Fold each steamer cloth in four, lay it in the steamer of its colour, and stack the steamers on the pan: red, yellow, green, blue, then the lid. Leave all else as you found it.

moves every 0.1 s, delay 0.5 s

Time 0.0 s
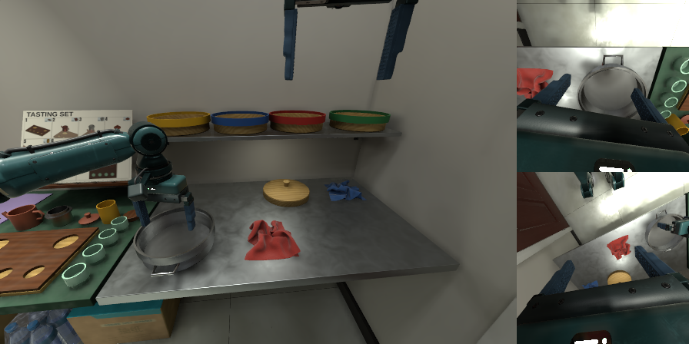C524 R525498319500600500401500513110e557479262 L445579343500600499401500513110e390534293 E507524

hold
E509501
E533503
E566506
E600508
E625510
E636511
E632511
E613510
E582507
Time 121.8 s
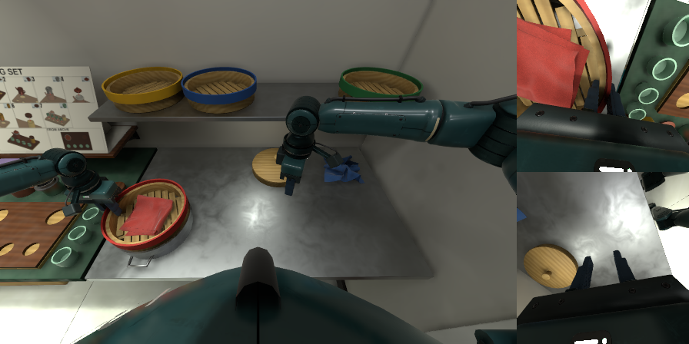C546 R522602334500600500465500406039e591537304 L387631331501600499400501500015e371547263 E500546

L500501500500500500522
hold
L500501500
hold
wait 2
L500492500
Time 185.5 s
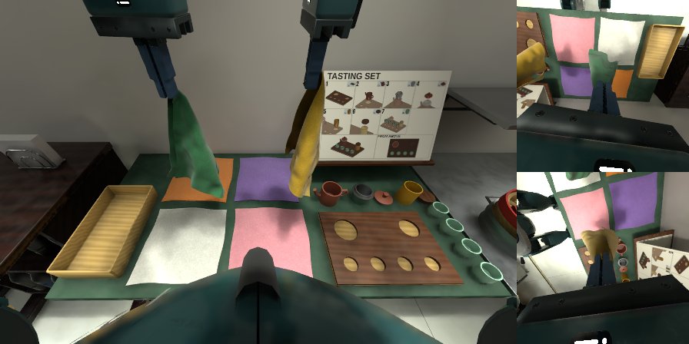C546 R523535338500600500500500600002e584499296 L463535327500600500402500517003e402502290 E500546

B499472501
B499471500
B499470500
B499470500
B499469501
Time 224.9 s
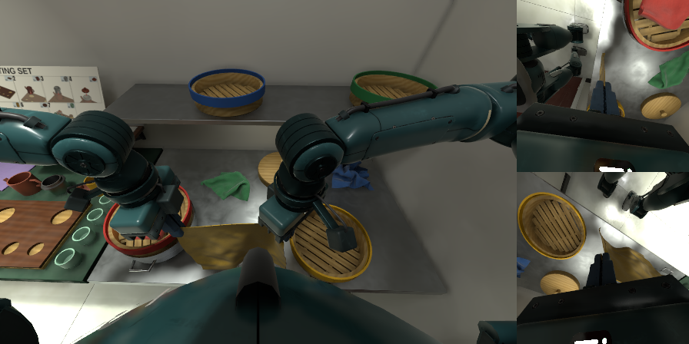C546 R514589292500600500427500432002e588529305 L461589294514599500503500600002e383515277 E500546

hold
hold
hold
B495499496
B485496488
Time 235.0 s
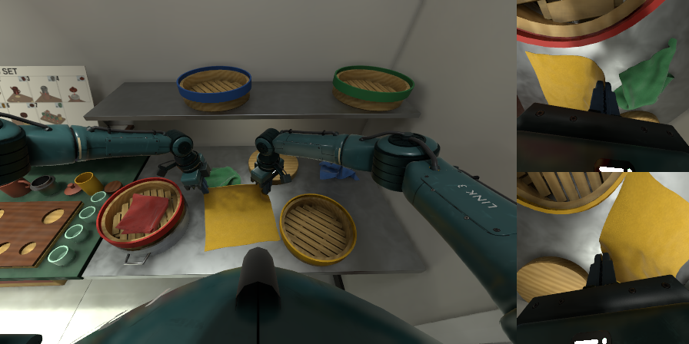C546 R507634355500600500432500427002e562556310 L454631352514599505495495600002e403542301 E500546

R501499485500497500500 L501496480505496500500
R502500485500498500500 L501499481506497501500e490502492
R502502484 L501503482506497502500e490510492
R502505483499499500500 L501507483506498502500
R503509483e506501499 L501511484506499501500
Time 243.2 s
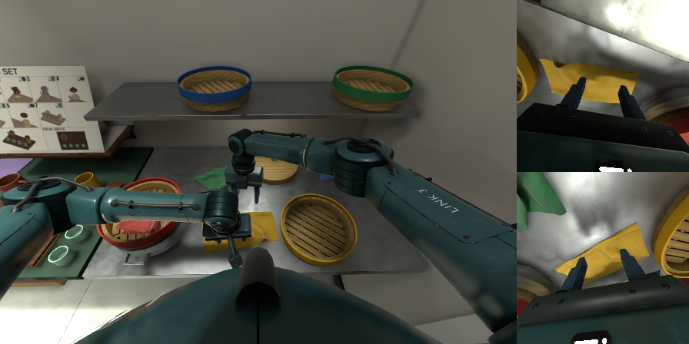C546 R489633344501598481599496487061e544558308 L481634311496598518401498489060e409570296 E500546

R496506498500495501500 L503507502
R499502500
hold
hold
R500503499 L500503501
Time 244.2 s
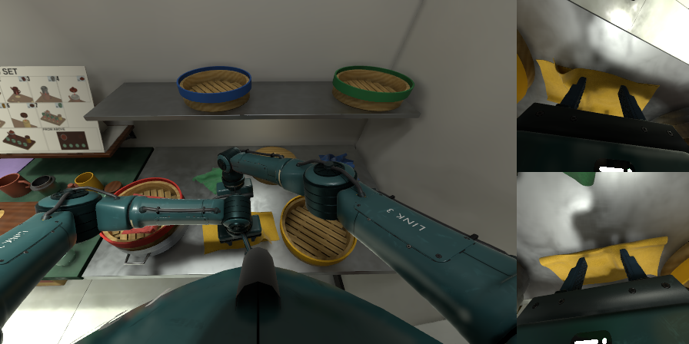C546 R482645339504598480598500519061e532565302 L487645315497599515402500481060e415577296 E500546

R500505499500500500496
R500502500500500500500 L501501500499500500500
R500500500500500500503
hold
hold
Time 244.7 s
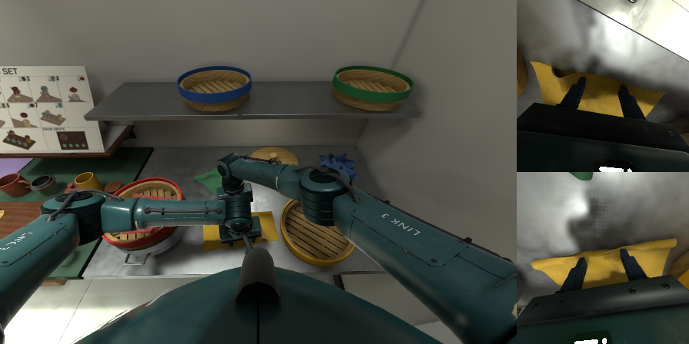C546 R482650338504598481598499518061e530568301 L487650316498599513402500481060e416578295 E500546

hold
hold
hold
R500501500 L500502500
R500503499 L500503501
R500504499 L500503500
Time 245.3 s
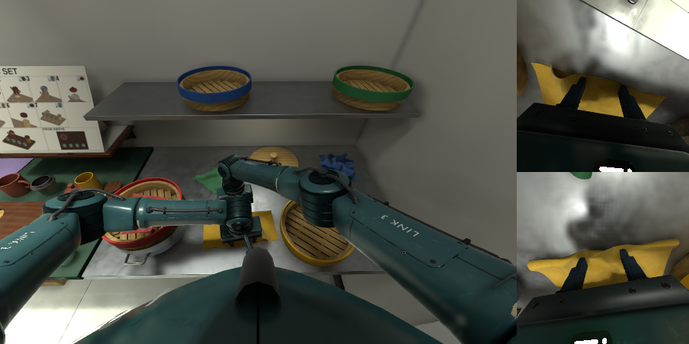C546 R482651338504598481598500518060e530568300 L487650316498599512402500481060e417578296 E500546

R500504499 L500503500
L500504500
L500504501
R500503499 L499503501
R500503499500500500490 L499504501500500500490
R500503499500500500490 L499503501500500500490
R501503499500500500490 L499503500500500500490
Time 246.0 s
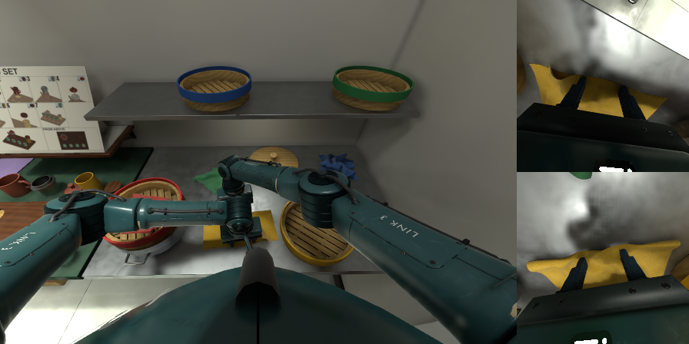C546 R482651338504598481598500518060e529569300 L487651316498599512402500481060e417578296 E500546

R501503500500500499495
hold
hold
R501503500499500500490 L500503500500500500490
R501503500499500500490 L500503500500500500490
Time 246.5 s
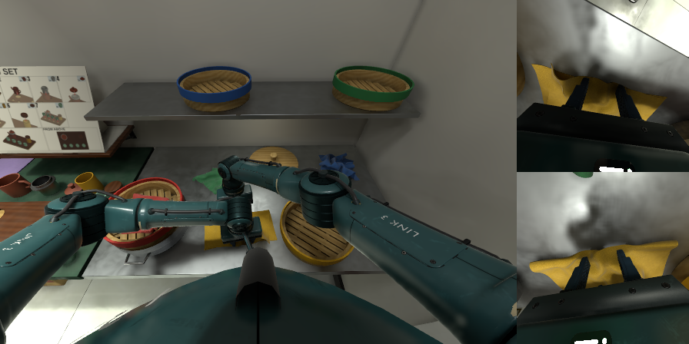C546 R481651338503598482598500518050e530569300 L487652317498599512402500481046e417579296 E500546

R501503500500500500496 L499503499499500500494
L499504499
hold
L499503500500500500500
hold
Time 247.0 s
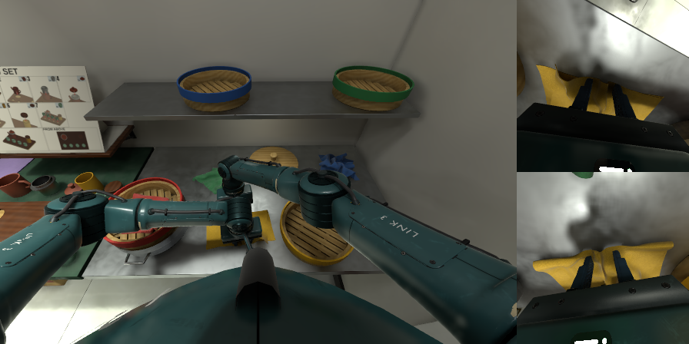C546 R481651338503598481598500518036e530569300 L487652317498599513402500481037e417579296 E500546

hold
R501503499500500499490 L499503499500500500490
R501503499500500499490
R501503500500500500490 L499504500499500500496
hold
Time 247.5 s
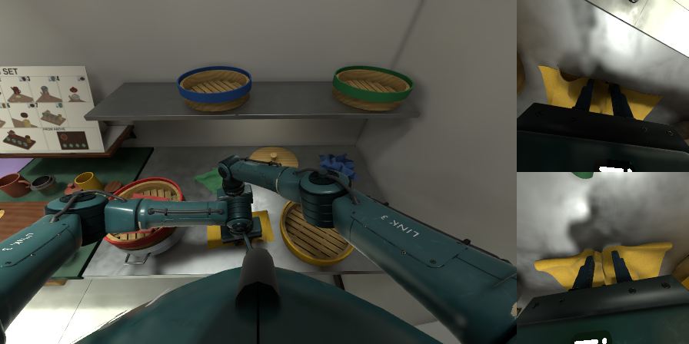C546 R481651338503598481598500518033e530569300 L487652317498599512402500481032e417579296 E500546

L500503500
hold
R500503500499500499491 L499503500500500500491
R500503500499500499491 L499503500500500500491
R501503499500500500500 L499503499500500500495
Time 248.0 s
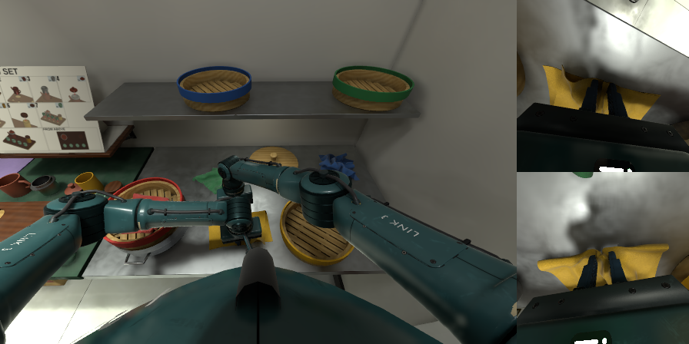C546 R481651338503598482598500518022e530569301 L487652317498599512402500482019e417579296 E500546

R501503499500500500495 L499504499500500500495
hold
hold
hold
hold
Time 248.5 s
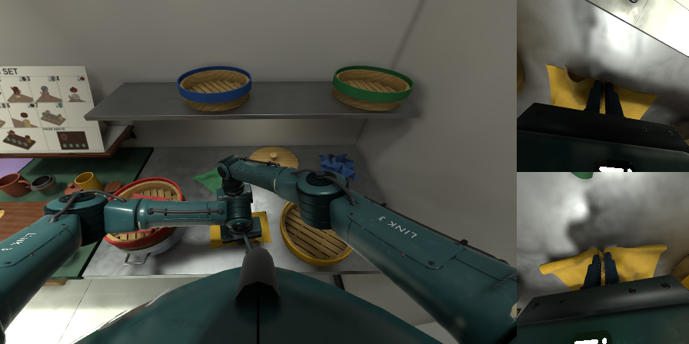C546 R481651338504598481598500518008e529569300 L487652317498599512402501482006e417579296 E500546

L499503499
hold
hold
L499504499
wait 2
R500504500
hold
L499503499
R500503500
L500504499
hold
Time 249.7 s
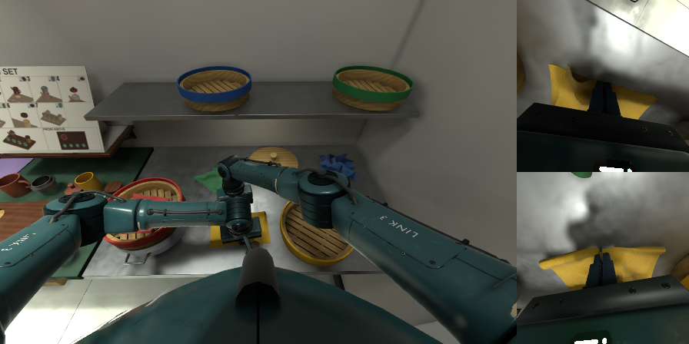C546 R482651338504598481598500518003e529569300 L487652317498599513402501482004e417579295 E500546

hold
hold
L499503499
hold
hold
L499504499
hold
hold
R500504500
hold
hold
R500503500
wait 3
L499503499
hold
L500504499
hold
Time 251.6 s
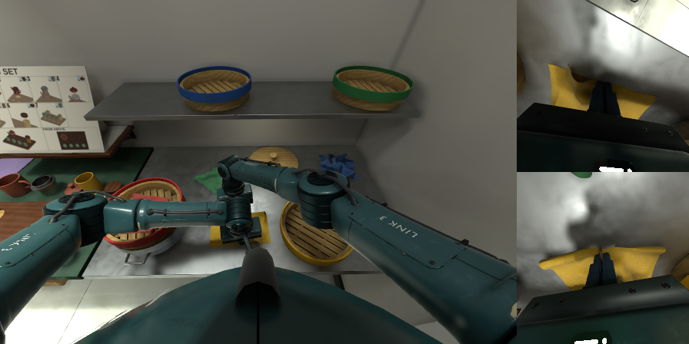C546 R482651338504598481598499518003e529569300 L487652317498599513402501482004e417579295 E500546

hold
hold
R500504500
L499503499
R500503500
L499504499
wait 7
R500502500 L500501499
R500499500 L500498499
R501495500 L500494499
R501491501 L500490499499500501500
R500489501 L500489499
R499490501500500501500 L501488499
R500490501 L500489499
R501490501 L500489498
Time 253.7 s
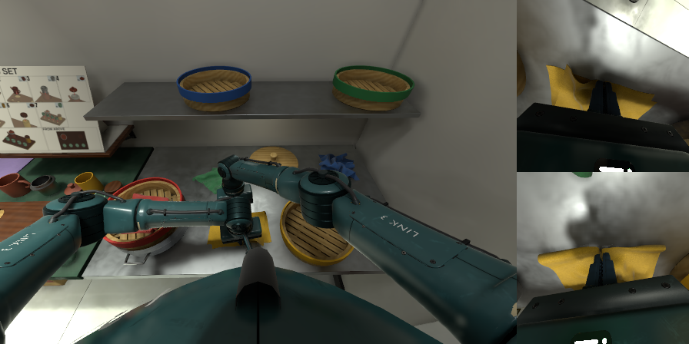C546 R482650338504598481598499518003e530568300 L487651316498599512402501482004e417579295 E500546

R500492500 L500491498499500500500
R500494501 L500493499
hold
hold
hold
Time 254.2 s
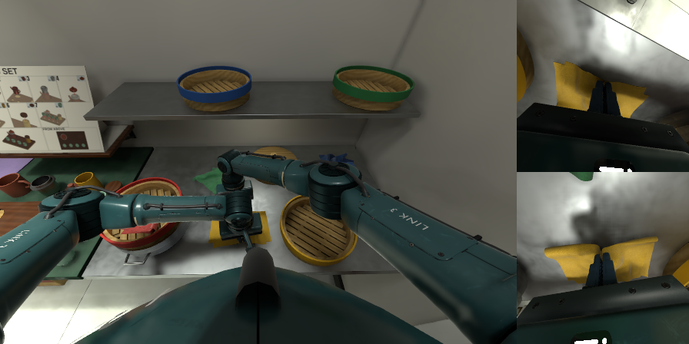C546 R482646338503598481598500518003e534566303 L487646316497599512402500482004e416577296 E500546

R500495500 L500495499
R500489500501501500500 L500489499500501500500
R502482500501502500500 L501482499500502500500
R504478500500503500500 L502479499500503500500
R506477500500503500500 L502478500500503499500e497488505
R507478499500503500500 L502479499500503500500e498487506
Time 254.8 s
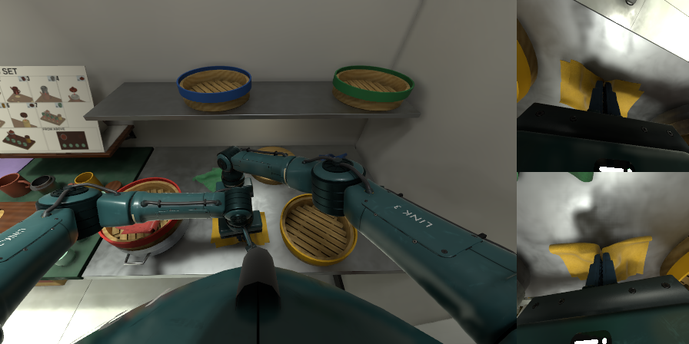C546 R482643338503598481598500518003e535565304 L487643316497599511402499482004e416576297 E500546

R507481499500503500500 L503481499500504500500
R509483499500504500500e516488506 L505483499500504500500
R512485499500505500500 L507485499500504500500
R515486499500505500500 L509486498500505500500
R518488498499505500500 L513488498500505500500
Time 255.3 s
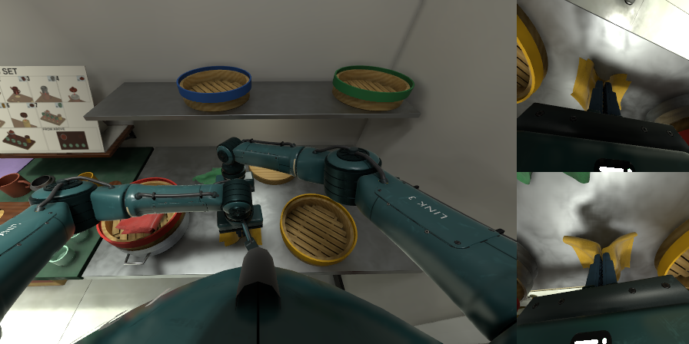C546 R483635338503598482599500515003e542560307 L488635316498599512401500485004e415572298 E500546

R520489498499505500500 L515490498500505500500
R518492499500504500500 L514492498500504500500
R514495499500503500500 L511495498500503500500
R507498499 L506498499
hold
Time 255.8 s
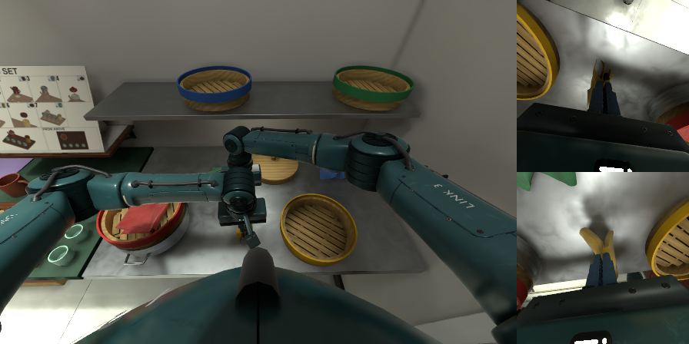C546 R488626338502598482600500509003e551555310 L490626315499599512400500491004e417568301 E500546

hold
hold
hold
hold
hold
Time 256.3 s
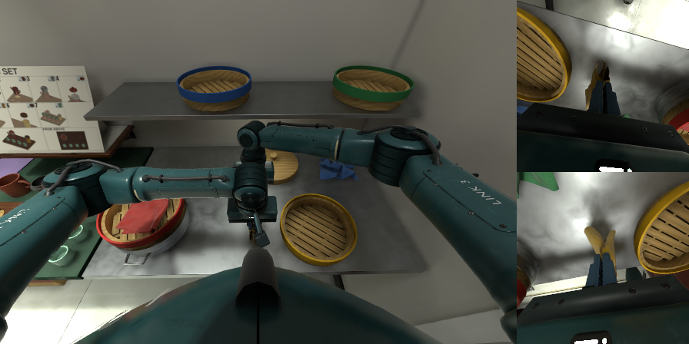C546 R496622337500598481600500502003e561553310 L497622314500599512400500499004e422567303 E500546

hold
hold
hold
hold
hold
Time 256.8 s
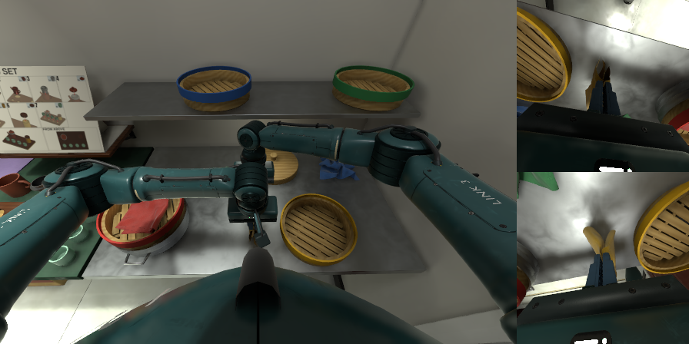C546 R496622337500598481600500502003e561553310 L497622314500599512400500499004e422567303 E500546

hold
hold
hold
R505500500 L504500499
R510500499 L510500499500501499500
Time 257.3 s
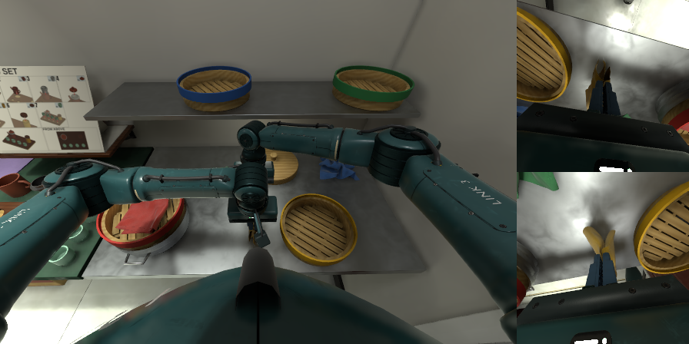C546 R496622337500598481600500502003e561553310 L497622314500599512400500499004e422567303 E500546

R517500499500501500500 L517500498
R521500498 L521500498500500498500
R522500498e521496498 L522500498
R522501498e520494498 L522501498500500498500
R522501499e519498497 L522501498
R523502500e521500495 L522502499501500498500
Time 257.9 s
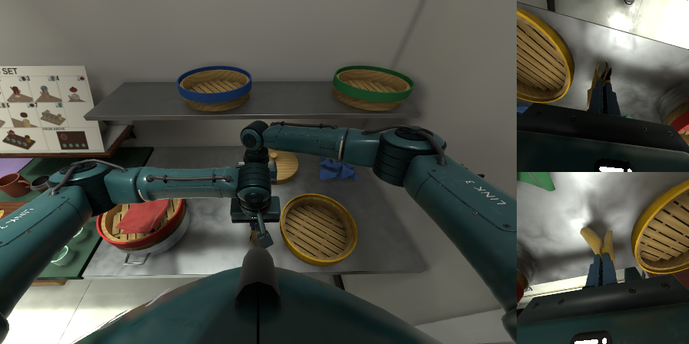C546 R498622337500598481600500502003e563553310 L499622314500599512400501499004e423567304 E500546

R523502500500501501500e521500495 L522502500
R522504500500501502500 L521504500500500498500
R522505500500500502500 L522505500
R521506500 L522506500500500498500
R521507500500500502500 L522507500500500498500
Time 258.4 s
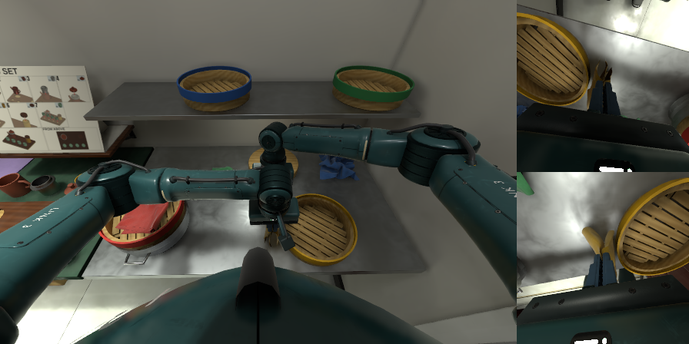C546 R511622336500598481600500501003e573552309 L511622313503599512400503499004e433569305 E500546

R521508500 L520507500500500498500e516501499
R521508500500500502500 L521508500500500498500
R520509500 L521508500500500498500
R520510501500500502500 L520510500500501498500
R520511500 L519510500500501498500
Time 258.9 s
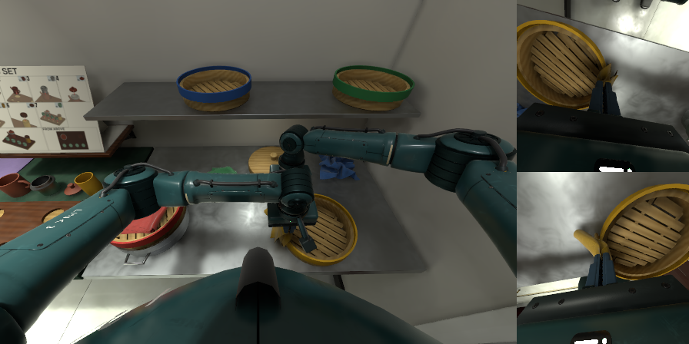C546 R522625336497598481600503501003e584552306 L522625313506599512400506499004e443570305 E500546

R520511501500500501500 L519511500500500498500
R519511500500500501500 L519511500500500498500
R519512500500500502500 L519512500500500498500
R519512500500500502500 L518512500501500498500
R518513500500500502500e509501494 L518512500501500498500
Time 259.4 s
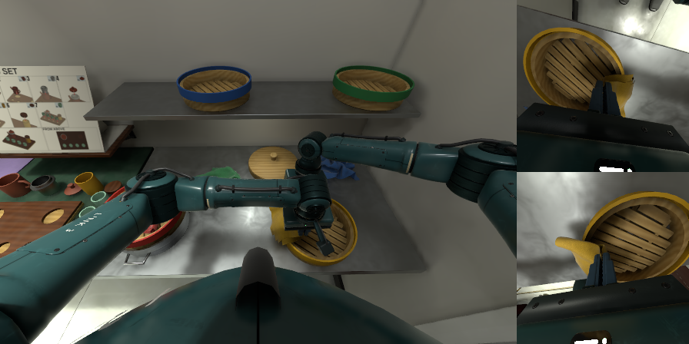C546 R531629336494598481600506501003e592554302 L532629313509599512400509499004e452572304 E500546

R518513500 L518512500500500498500
R518512501500500502500 L519512500500500498500
R519512500 L519512500500500498500
R519511500500501502500 L519512500
R518511500500501502500 L518511500500500499500
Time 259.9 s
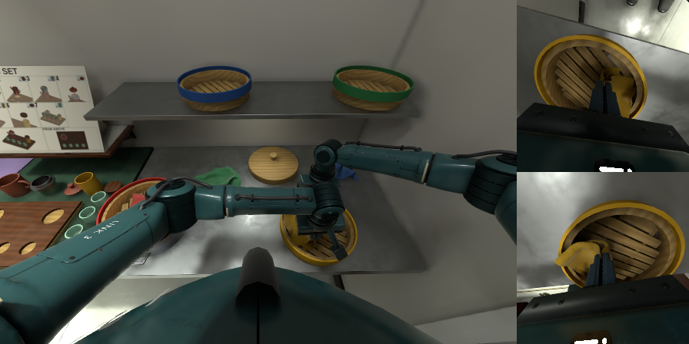C546 R542635336491598481600509501003e599557297 L542636313512598513401512499004e460575300 E500546

R516510500500500502500 L515509500
R512507500 L511506500500500499500
L506503500
L502501500
hold
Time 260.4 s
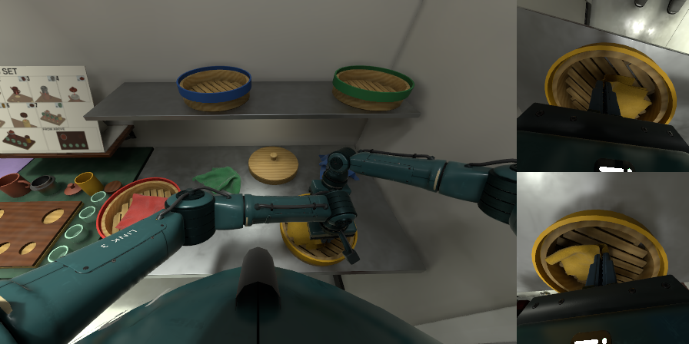C546 R552642336488597481599512500003e603558294 L552642313515598512401515499004e469577296 E500546

hold
hold
R501500500500500500510 L500500500500500500505
R501499500500500500516 L501499500500500500516
R502498500 L502498500
R502498500500500500508 L502498500500500500510
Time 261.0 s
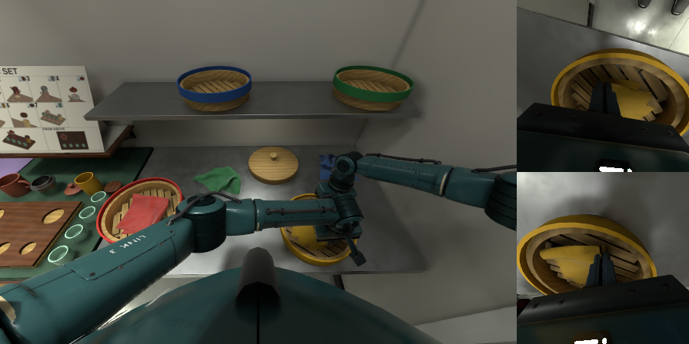C546 R556644336487597481599514501003e605560292 L556644313516598512401516499004e475577293 E500546

R502498500 L502498500
hold
hold
hold
hold
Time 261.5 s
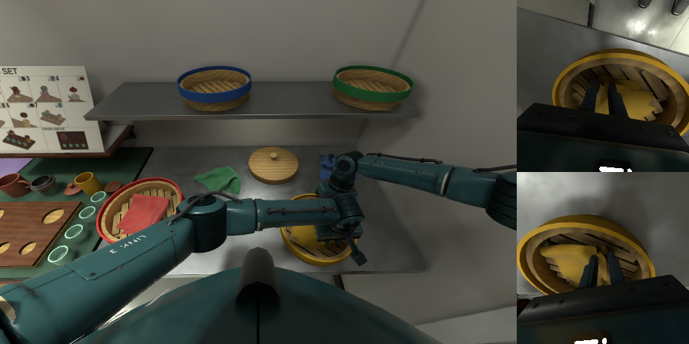C546 R556644336487597481599514501019e605560291 L556644313516598512401516499020e475577293 E500546

R503497500 L503496500500500497500e497497503
R505493501 L505492500500500494500
R506487501500500501500 L506487501500500491500
R506484501 L506484501500500490500
R505481501 L505482500500500490500
R504480501 L503481500500500492500
R502480501 L501480500500500497500
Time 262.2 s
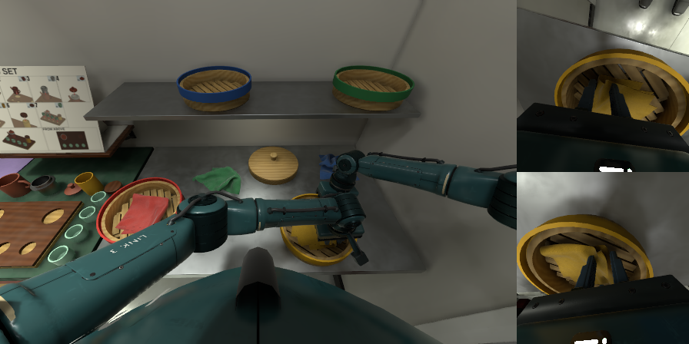C546 R557643336487597481599514501026e606559291 L557643313517598512401517499026e475577293 E500546

R502481502 L500480500499500501500
R501481503 L500481501498500503500
R501482504 L499482502498501504500
R500484504 L499484502498501503500
R500489503 L500488500499500502500
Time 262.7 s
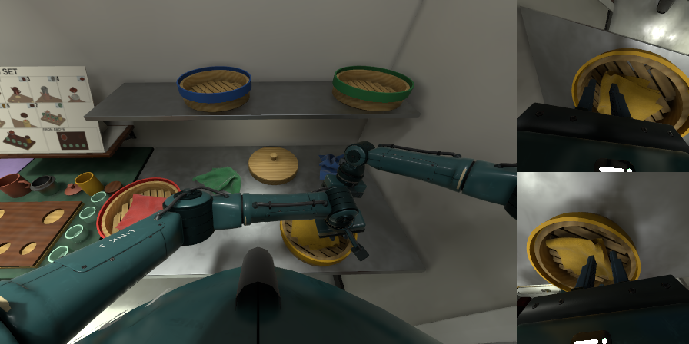C546 R560636337486597481599514501026e609555289 L560636313531594512405532499026e468577296 E500546

R500494502 L500494500e503493503
L500498500500500501500
hold
hold
R499496502500503499500e500495501 L497501501499500501500
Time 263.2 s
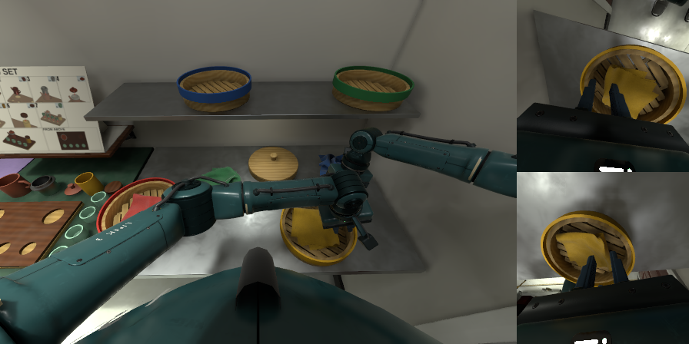C546 R561626338486597481599514501026e611552289 L560626314529595510404529499026e470573299 E500546

R498491504501507498500e500492502 L494501502499500502496
R497484506502512497500 L489501504499500503500
R497480507502515496503 L486500504499501504496
R498478509502516495500 L485501504499501505500
R498478510502516495500 L486501504499500505500
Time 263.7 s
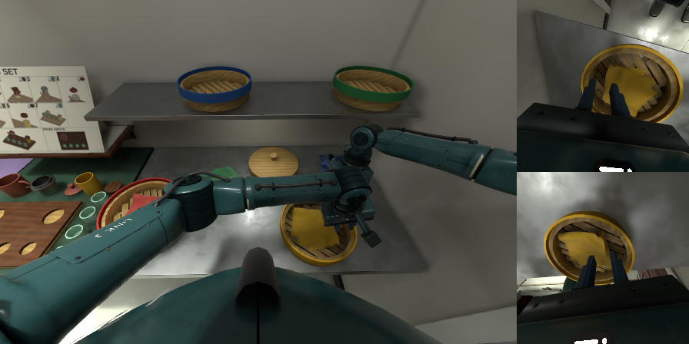C546 R561624339486597481599514501026e611551289 L560624314527596510404528499026e470571299 E500546

R498478509501516495500 L486502505499500505500
R498477509502516495500 L486502505498500504495
R499477508502516495500 L486502504498500504500
R500477508502516496503 L487502504499500505500
R501477507501516497500 L487503504499501505500
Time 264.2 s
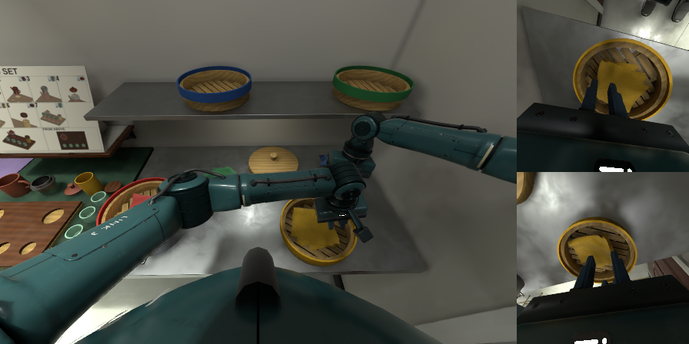C546 R560617341488598486598510483029e611546290 L555624316523597508403523499020e468570301 E500546

R501478507501516497503e498487503 L487504504499501505495
R501478507501516498500e498487502 L487504504499500504500
R501477507501516498500e499488500 L487503503499500504500
R502478506501517498500e499489500 L487504503499500503500
R502478506501517498503 L487505504499500503500
